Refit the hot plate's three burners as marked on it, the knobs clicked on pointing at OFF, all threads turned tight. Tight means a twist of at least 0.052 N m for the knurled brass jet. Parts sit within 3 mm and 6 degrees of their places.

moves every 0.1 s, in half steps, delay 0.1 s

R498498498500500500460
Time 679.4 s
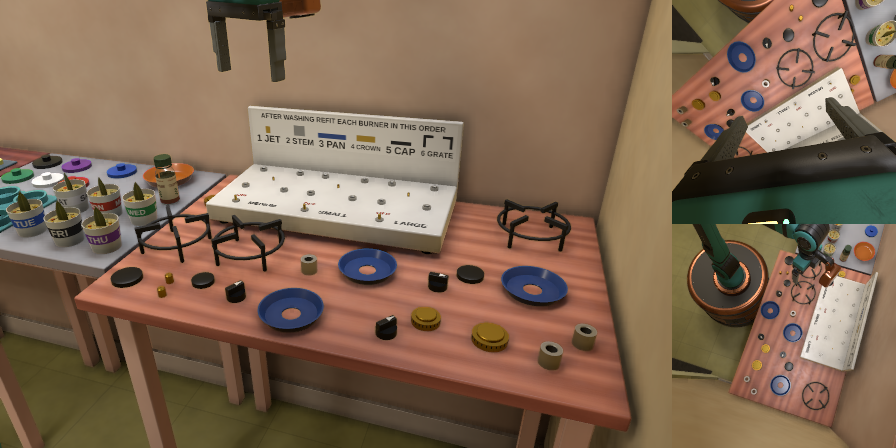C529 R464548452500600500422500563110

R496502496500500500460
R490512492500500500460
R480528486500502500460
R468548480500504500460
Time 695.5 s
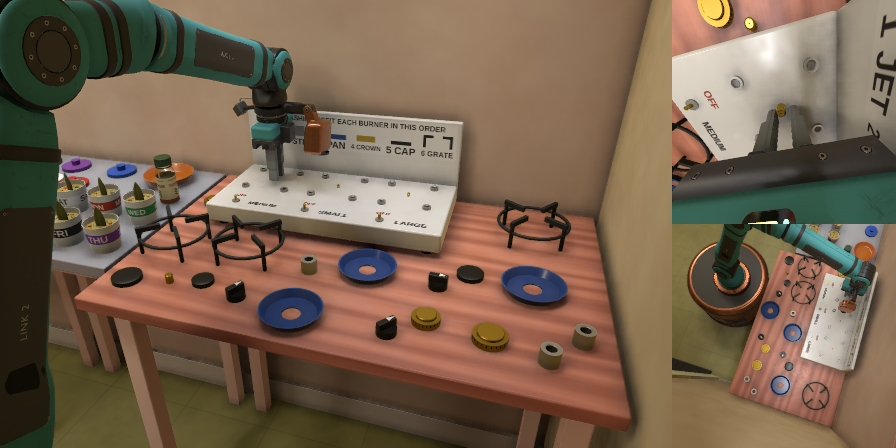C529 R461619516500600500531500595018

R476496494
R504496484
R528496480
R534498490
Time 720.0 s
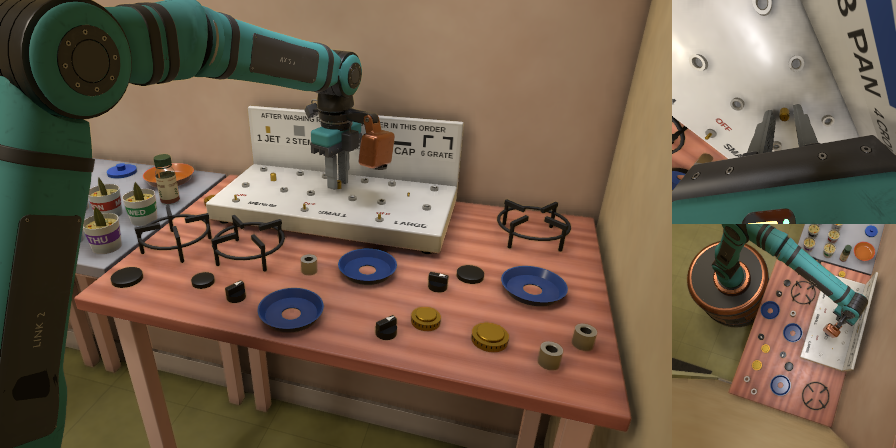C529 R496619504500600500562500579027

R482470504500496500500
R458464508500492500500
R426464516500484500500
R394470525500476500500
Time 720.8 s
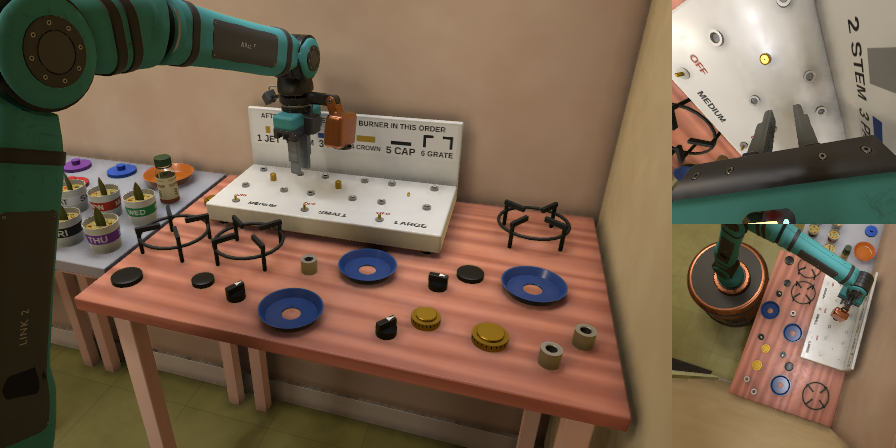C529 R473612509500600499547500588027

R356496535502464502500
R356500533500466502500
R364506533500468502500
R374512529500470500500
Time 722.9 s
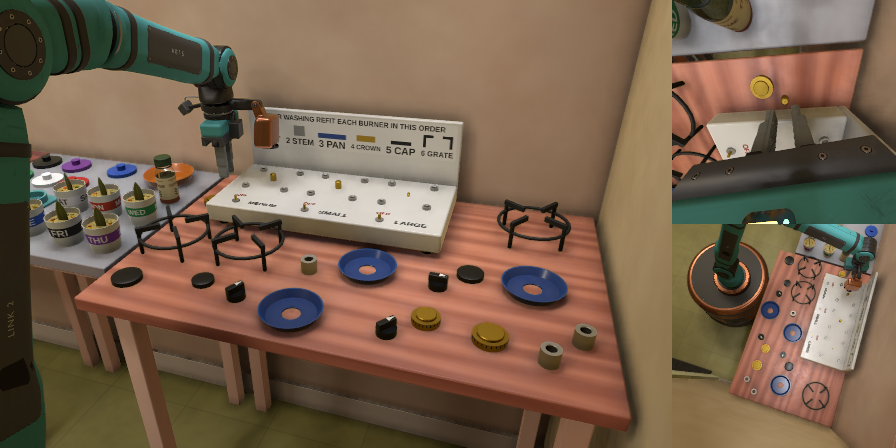C529 R433618520500600500516500599021

R502532500500518500500
R502540498500516500500
R502542498500512500500
R500542498
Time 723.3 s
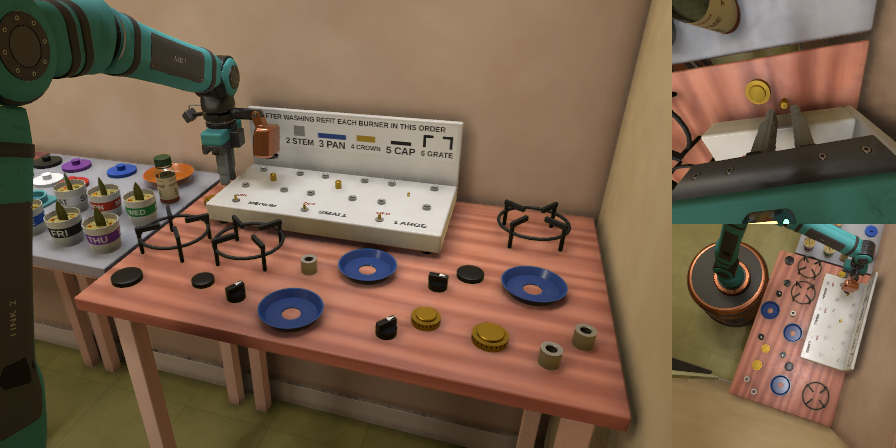C529 R434623520500600500524500597021

R500540498
R500534498
R500522498
R500512498
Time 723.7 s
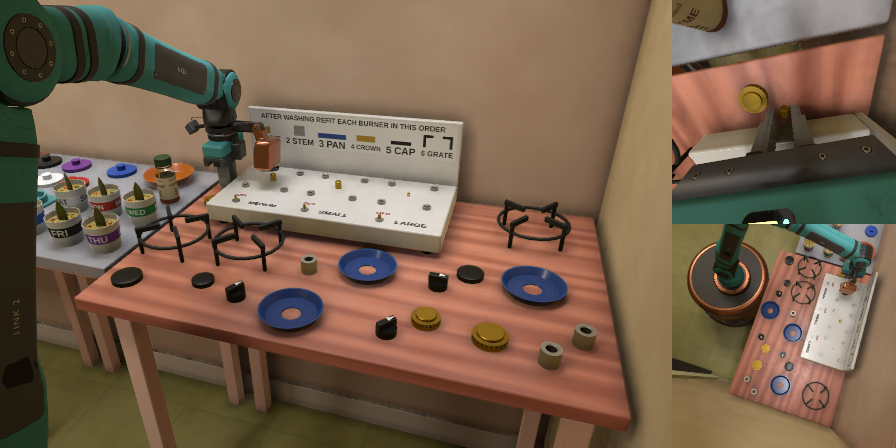C529 R434630520500600500526500597021

hold
hold
hold
hold
R500498498500500500479
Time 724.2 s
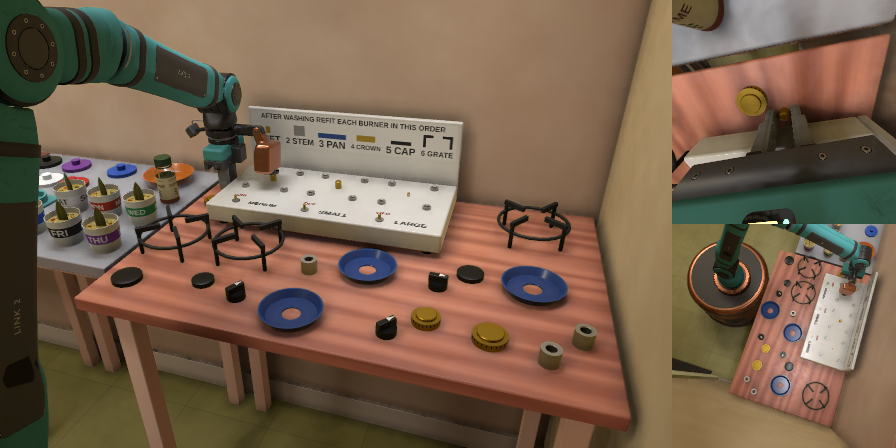C529 R434631520500600500526500597021

hold
hold
hold
R500492498
R500480498
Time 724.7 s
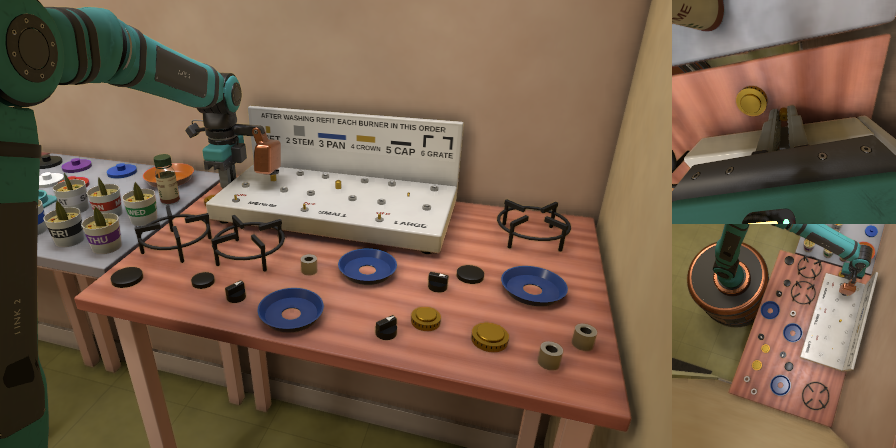C529 R434631520500600499526501597012

R500458496
R502430496
R502402492502498500500
R502376488502496500500
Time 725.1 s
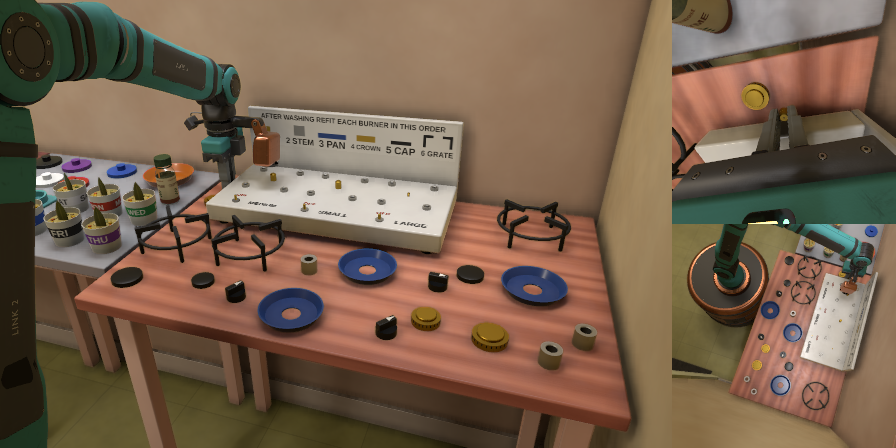C529 R434625520500600499526500597012

R502360476500494500500
R502352464500494500500
R504364444500494500500
R506384418500494500500
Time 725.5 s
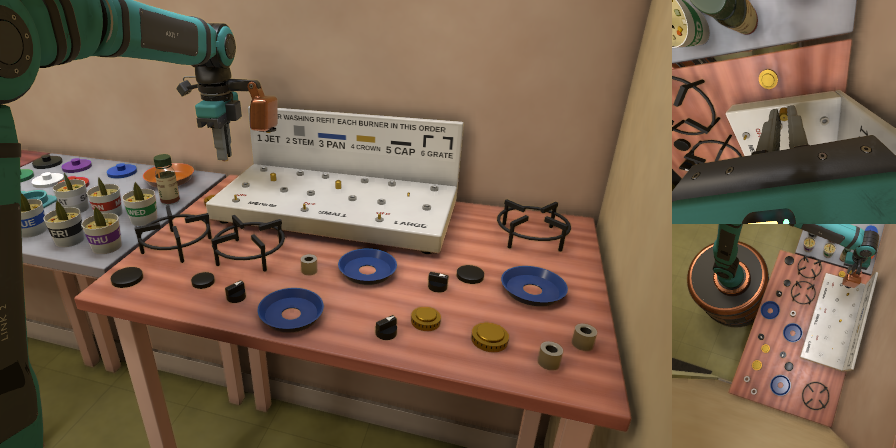C529 R434604516500600500523500597012

R513418394500494500500
R527454376500494500500
R553482378500494500500
R585502393500494500500
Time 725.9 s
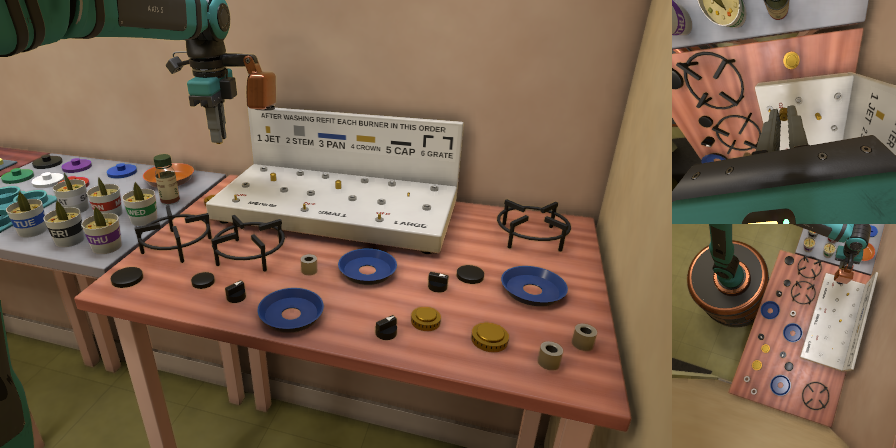C529 R437592501500600500520500598012

R616510423498494500500
R636514451498494500500
R646516475498494500500
R650516491500492498500
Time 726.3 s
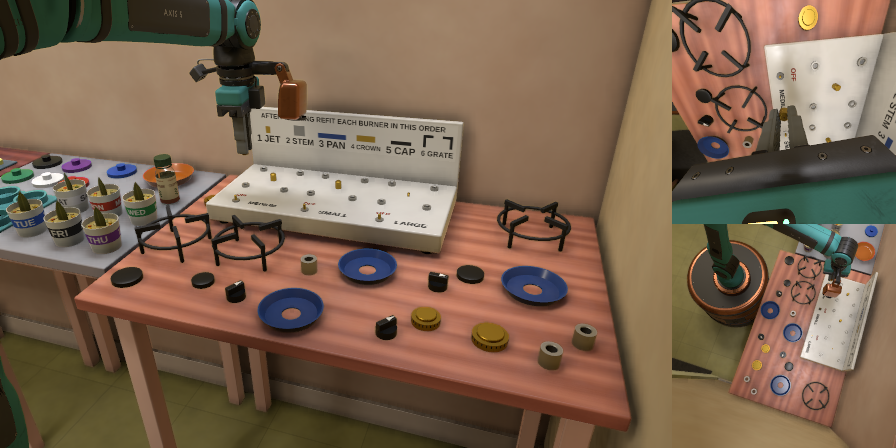C529 R454593489499600500516500599012

R652516499
R654516503500494498500
R654516505500494498500
R654518507500494498500
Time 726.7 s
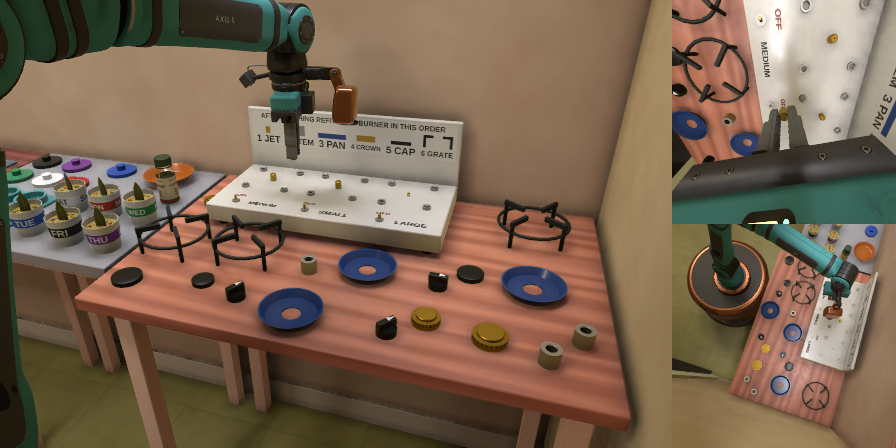C529 R478596488500600500513500599012

R652516507500494498500
R652516509500494498500
R652518507500494500500
R650522507500492500500
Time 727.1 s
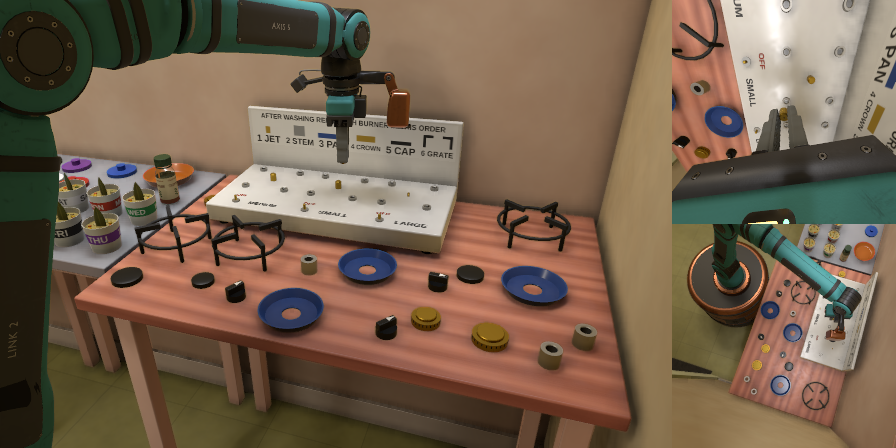C529 R502599490500600499509501600012

R644526505
R630528505502494498500
R606532505
R576536504
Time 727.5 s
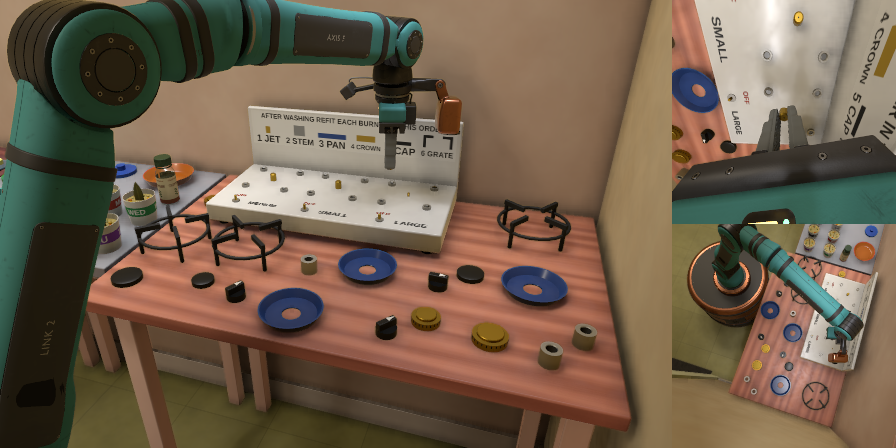C529 R524603491499600500506500600012

R546534502
R522528500
R506518500
R500510500
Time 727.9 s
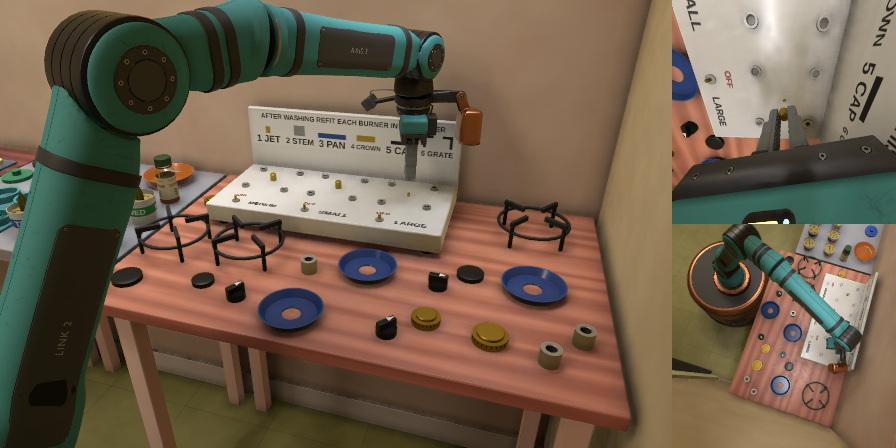C529 R532609492500600500505500600012

hold
hold
R498500498
R498498498
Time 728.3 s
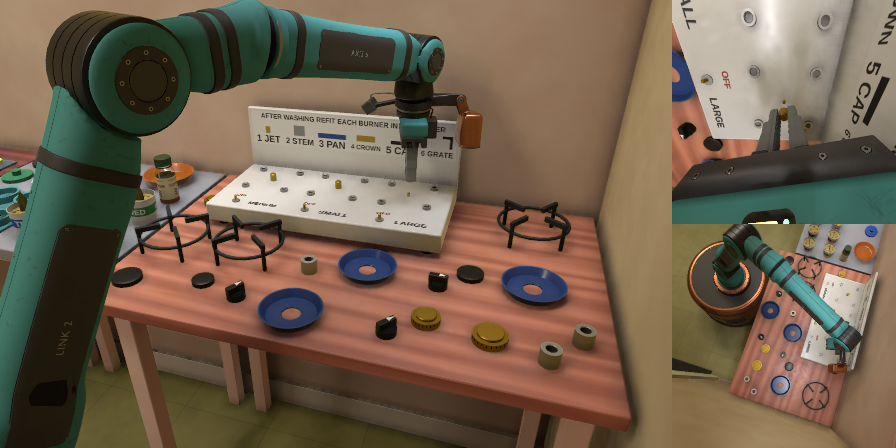C529 R532610492500600500505500600012

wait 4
R496498500
hold
hold
R496504500
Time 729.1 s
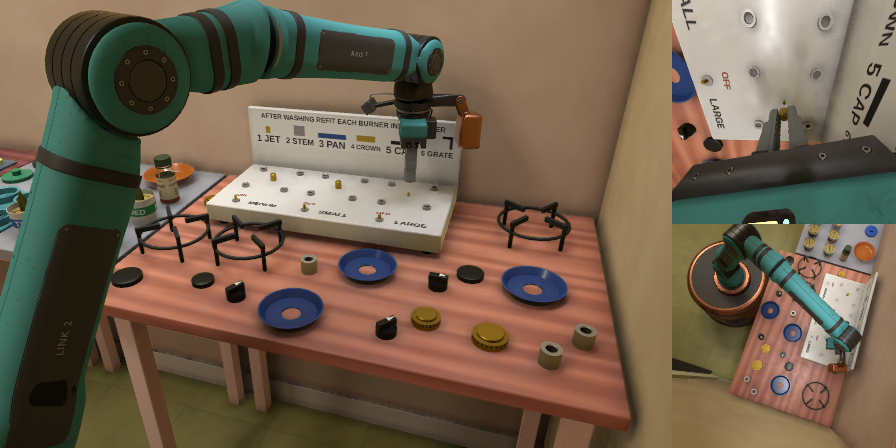C529 R532610492500600500506500600012

R496510500
R496518500
R498524500
R498524500
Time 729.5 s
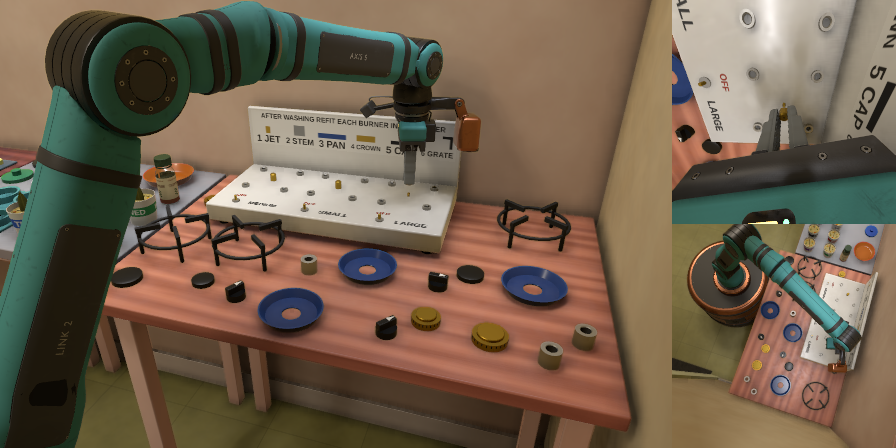C529 R532612492500600500506500600012

R498520500500502500500
R498514500500512500500
R498510498500522500500
R500508498500532500500
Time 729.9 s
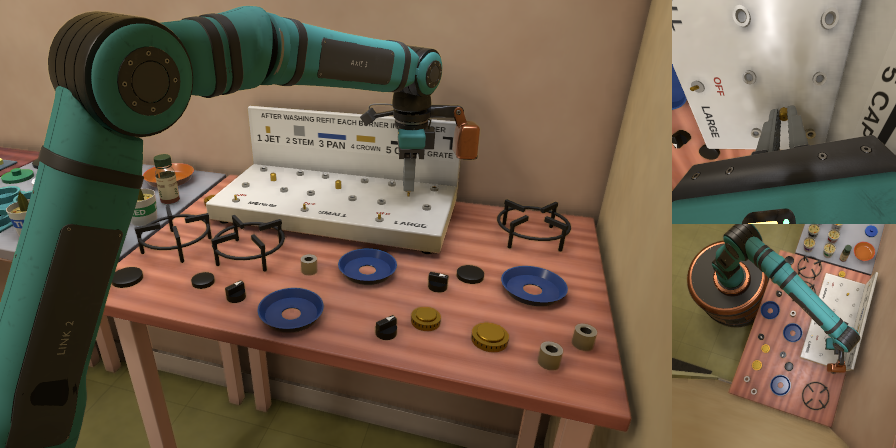C529 R531616492500600500508500600012

R500508498500536500500
R500508498500538500500
R498508500500542500500
R498506500500560500500
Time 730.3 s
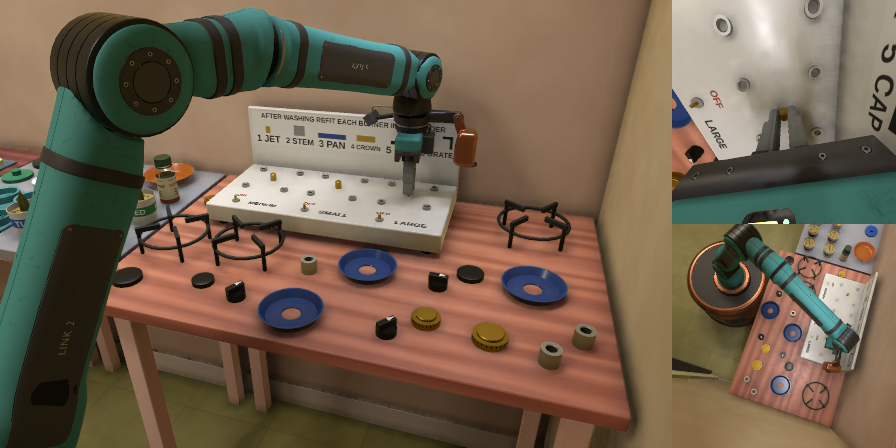C529 R532618492500600500527500596012

R498502500500574500500
R498502500500564500500
R498502498500540500500
hold
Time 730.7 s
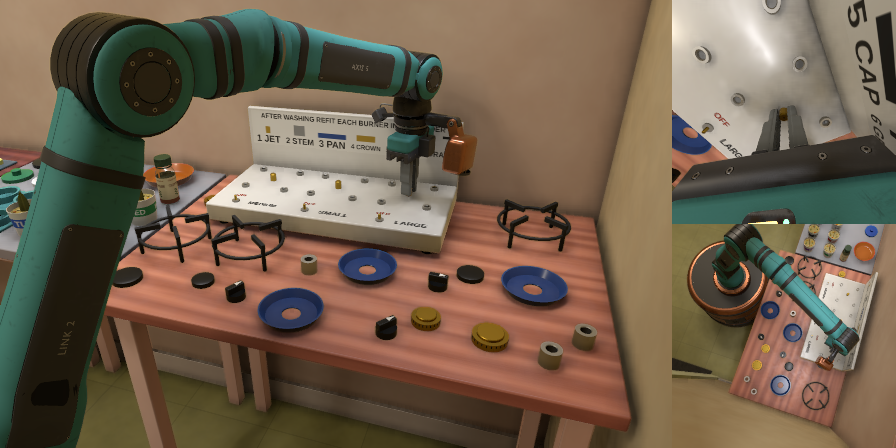C529 R532618492500600500558500581012

hold
hold
hold
R498500500500500500510
